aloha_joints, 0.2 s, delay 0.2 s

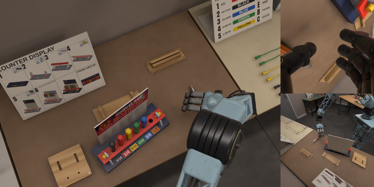R joints -1 53 -17 94 -115 -62 28, 780 36 907, 7 63 -77, -10 77 62, 39, tips 0 -32 176, 30 30 178, 0 30 178, -30 30 178. Torso joints 558. Base. Camera 207 113 2275, 38 11 -92, 30 -95 1
[-0.016, 0.923, -0.301, 1.643, -1.999, -1.075, 0.483, 0.26, 0.000, -0.032, 0.176, 0.030, 0.030, 0.178, 0.000, 0.030, 0.178, -0.030, 0.030, 0.178, 0.558, 0.000, 0.000, 0.000]

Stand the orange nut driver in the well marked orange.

[-0.172, 0.942, -0.442, 1.557, -2.255, -0.901, 0.324, 0.25, 0.000, -0.032, 0.176, 0.030, 0.030, 0.178, 0.000, 0.030, 0.178, -0.030, 0.030, 0.178, 0.558, 0.000, 0.000, 0.000]
